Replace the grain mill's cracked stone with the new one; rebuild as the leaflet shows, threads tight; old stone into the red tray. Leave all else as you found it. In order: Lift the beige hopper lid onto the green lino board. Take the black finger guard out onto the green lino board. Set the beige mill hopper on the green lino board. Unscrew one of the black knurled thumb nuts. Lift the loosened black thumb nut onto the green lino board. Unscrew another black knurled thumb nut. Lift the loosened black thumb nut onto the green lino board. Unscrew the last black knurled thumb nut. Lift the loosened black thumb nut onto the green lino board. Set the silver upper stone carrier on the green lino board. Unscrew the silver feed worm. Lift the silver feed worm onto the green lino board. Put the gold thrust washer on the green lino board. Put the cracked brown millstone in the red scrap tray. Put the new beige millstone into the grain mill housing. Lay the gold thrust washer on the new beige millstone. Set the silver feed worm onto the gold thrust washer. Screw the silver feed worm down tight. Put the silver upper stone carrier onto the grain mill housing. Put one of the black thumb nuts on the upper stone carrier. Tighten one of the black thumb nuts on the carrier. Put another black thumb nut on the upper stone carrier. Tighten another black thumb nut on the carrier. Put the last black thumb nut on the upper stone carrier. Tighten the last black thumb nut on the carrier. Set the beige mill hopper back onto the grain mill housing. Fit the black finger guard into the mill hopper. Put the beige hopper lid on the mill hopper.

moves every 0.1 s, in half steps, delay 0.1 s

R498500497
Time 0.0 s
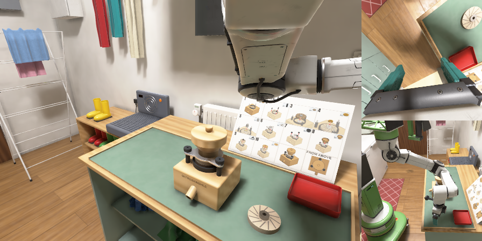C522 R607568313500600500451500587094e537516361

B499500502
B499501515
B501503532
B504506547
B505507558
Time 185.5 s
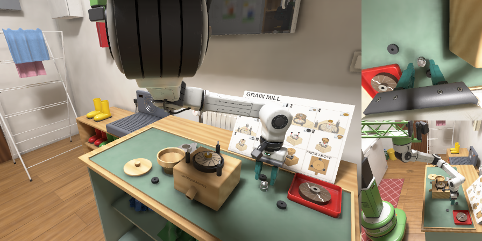C522 R568617391500600500422500562040e486537399

R499532498
R499514498500500500477
R499504498
hold
hold
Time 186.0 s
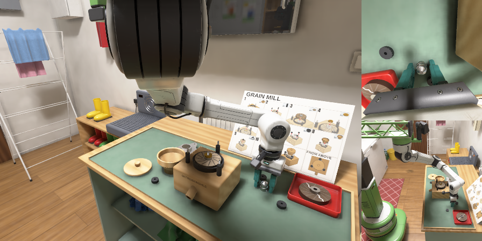C522 R569623391500600500422500562040e486539398

hold
hold
hold
hold
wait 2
R498482497
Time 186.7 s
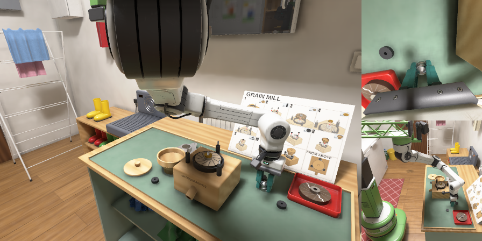C522 R569623391500600500422500562025e486539398

R495460496500496500500
R483428500500474500500
R464406502500448500500e477478510
R436398505500416500500e451482504
R413402508500392500500e430496493
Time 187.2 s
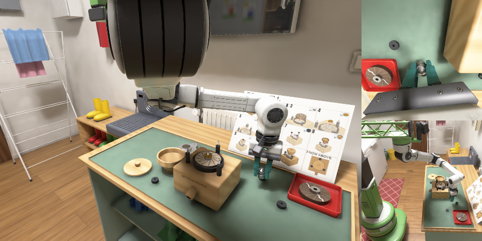C522 R561604392501600500405500530025e476533400

R397410510498380501500e417508480
R390420510498378501500e414512472
R383432511498378501500e411516462
R380442513500382500500e411492464
R388464511500406500500e419482466
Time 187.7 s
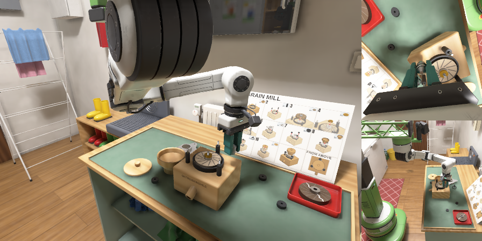C522 R533584395501600501429501430025e447533391

R404488509498436501500e439494466
R442508503498468501500
R477514500
R496514498
R499508498500500500500
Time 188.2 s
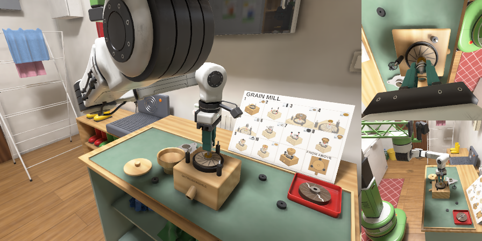C522 R520584397500600500452500412025e434533383

hold
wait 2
R499502498
R497506500
R496510501
R497510500
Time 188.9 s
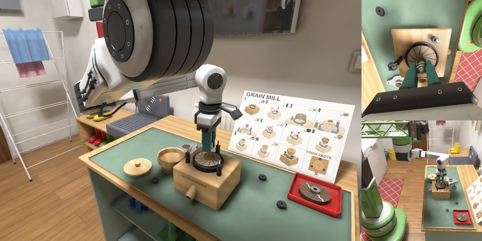C522 R519586397500600500452500412025e434533383

R499508498
R499508498
R499508498
R498508497
R499506498
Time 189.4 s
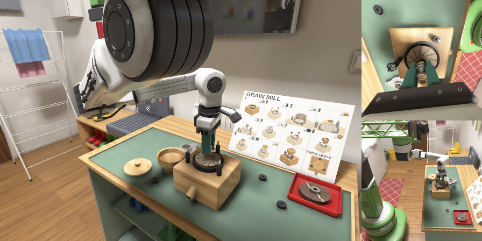C522 R519588397500600500452500412025e434534382

R499504498
hold
hold
R499504498500530500500
R499504498500564500500e524478532
R499504498500594500500
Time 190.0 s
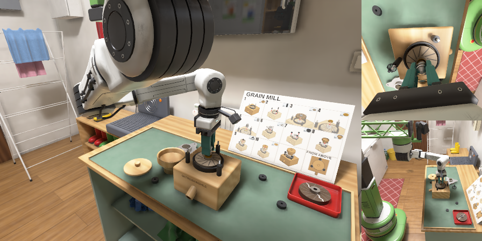C522 R519588397500600500440500420025e434532383

R499504498500612500500e527458540
R500504497500622500500
R500504497500624500500
R500504497500624500500e533462538
R500504497500624500500
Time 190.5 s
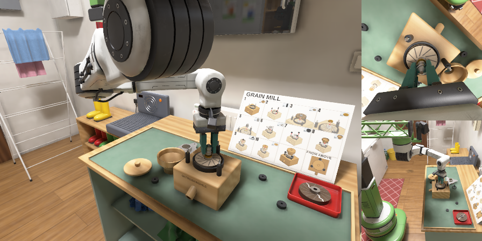C522 R520588397500600500400500510025e434519389

R500504497500622500500
R498504497500622500500e536472531
R498504497500620500500e536480528
R498504497500616500500e532508519
R498504497500612500500
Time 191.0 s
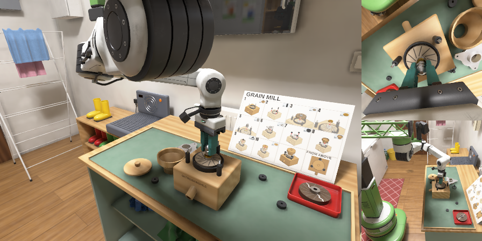C522 R520588397500600500463500593025e435510392

R498504497500612500500e528520514
R498504497500612500500e528518514
R498504497502612499500e526524511
R498504497502612499500e527520512
R498504497500612500500
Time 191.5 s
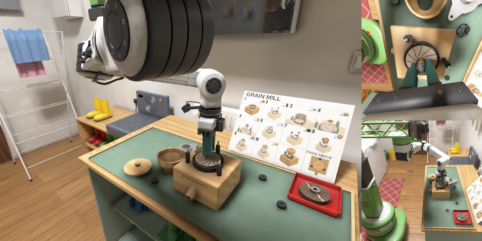C522 R520588397500600500559500581025e435511392

R497504500500612500500e528520514
R497504500502612499500
R497502500502612499500e527520512
R497502500500614500500e528518514
R497502500502612499500e527520512
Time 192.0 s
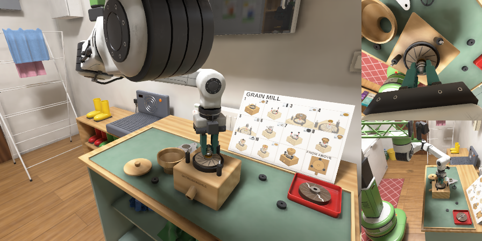C522 R519588396500600500600500493025e435511392

R497502500502600499500e526524511
R497502500500584500510
R499502498500554500509
hold
R499502498502506499500
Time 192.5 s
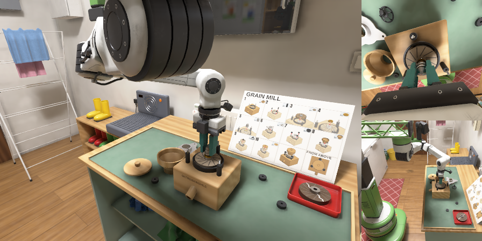C522 R519589397500600500571500430028e435510392

R499502498502500499500
R499500498500474500500
R500500500500444500500
R500500500500414500500
R499500498500392500500
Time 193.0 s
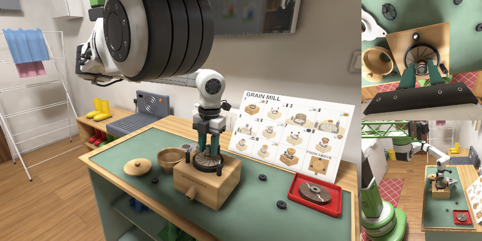C522 R519589397500600500587500450034e434514391

R499500498500380500500
R498500497500378500500
R498502497500378500500
R499500498500378500500
R499500498500378500500
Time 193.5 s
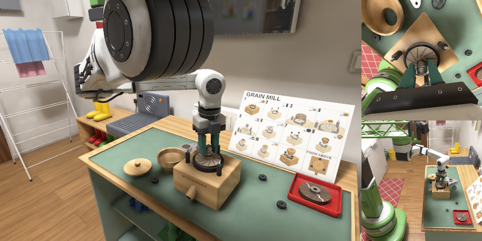C522 R519589397500600500584500554034e433527385

R499500498500378500500
R500500497500378500500
R498500497500378500500
R498502497500378500500e538556491
R499502498500380500500
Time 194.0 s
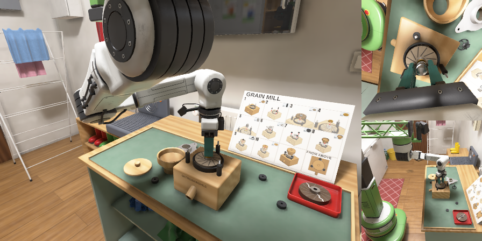C522 R519589397500600500489500599034e435542378

R499500498500380500500
R498500497500378500500
R499500498500378500500
R499502498500378500500
R498502497500378500500e547538492
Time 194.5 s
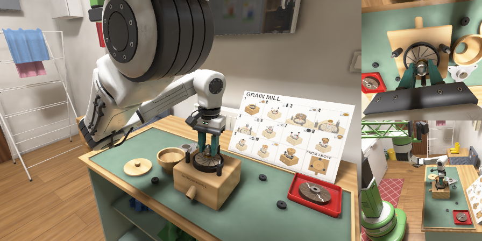C522 R520589397501600500406500534034e443558368

R498500497500378500500e532512509
R499500498500378500500e524498519
R500500497500380500500e523498520
R498500497500394500500e520498520
R498500497500414500483e519498518
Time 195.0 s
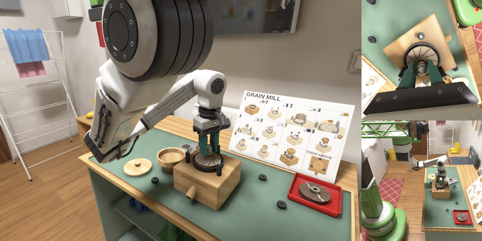C522 R520589397500600500427500432034e444560367

R499500498499446498500
R499500498e519498518
R499500498500496500500
hold
R497500500
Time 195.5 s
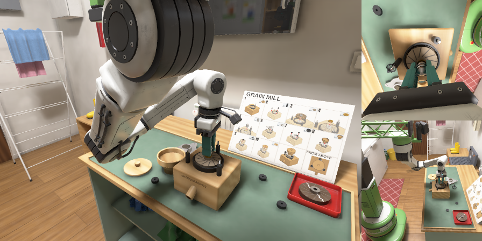C522 R520589397500600500452500412024e444560367

R497500500502502499500
R497500500502526499490e500464540
R499500498500556500500e480424567
R497500500501586502500e482412573
R497500500501608502500
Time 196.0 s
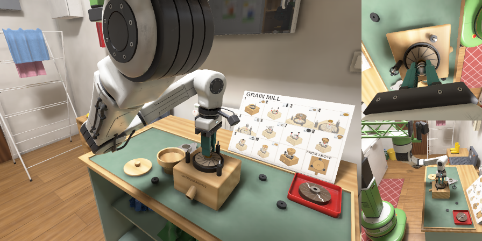C522 R520589397500600500431500428024e438548375

R497500500500620500500e505438554
R497500500502624499500
R497500500503624500500
R499500498503624500500e519446548
R499500498502624499500
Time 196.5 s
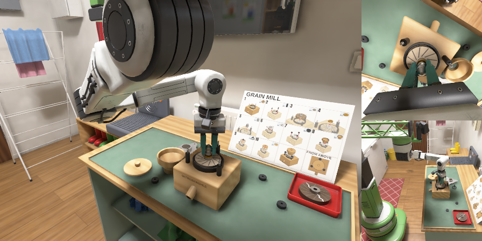C522 R519589397500600500404500527024e434532383

R499500498502622499500
R499500498502618499500
R499500498502614499500e529478528
R499500498502614499500
R499500498500618500500
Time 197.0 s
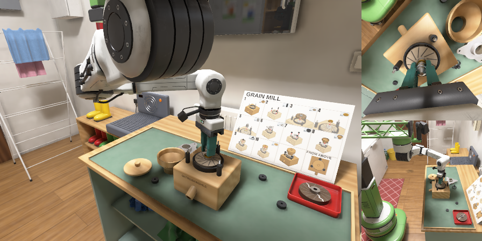C522 R519589397500600500479500598024e434521388

R499500498500622500500
R499500498500622500500
R499500498500618500500e537470532
R499500498500614500500
R499500498500612500500e529506518
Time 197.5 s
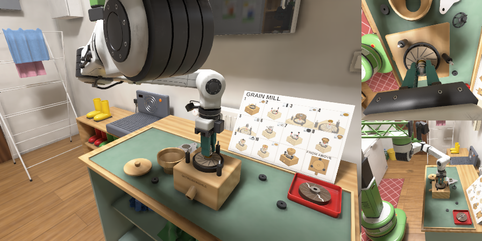C522 R519589397500600500577500564024e435510392

R499500498500612500500
R499500498500612500500e528510517
R498500497500610500500e527522512
R498500497500608500500e526526511
R498500497500596500500
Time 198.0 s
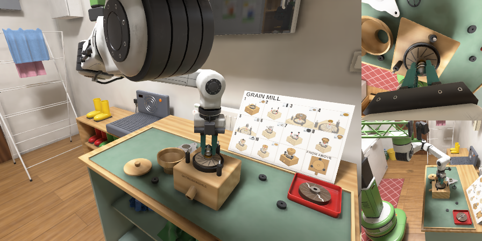C522 R520589397500600500595500469024e435511392

R498500497500578500510e530510517
R498500497500546500500
R498500497500518500500
hold
hold
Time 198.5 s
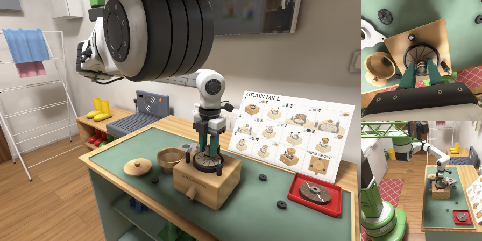C522 R519589397500600500570500429034e435510392

hold
R499500498500468500500
R499500498500436500500
R499500498500406500500
R499500498500388500500
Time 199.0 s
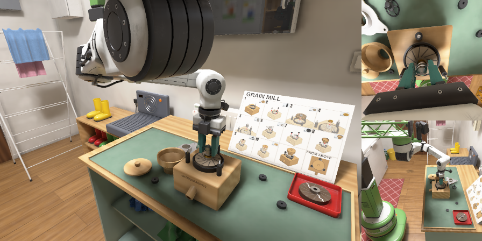C522 R519589397500600500593500463034e434514391

R499502498502380499500
R499502498502378499500
R499500498500378500500
R499500498500378500500
R498500497500378500500
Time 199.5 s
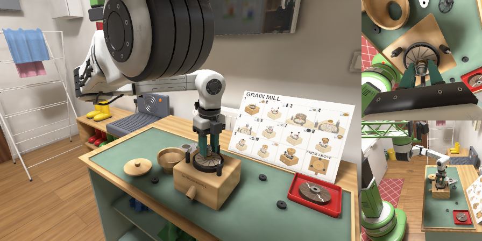C522 R519589397500600500575500566034e433527385

R498500497500378500500
R499500498500378500500
R499500498500378500500
R500500497500380500500
R499500498500380500500
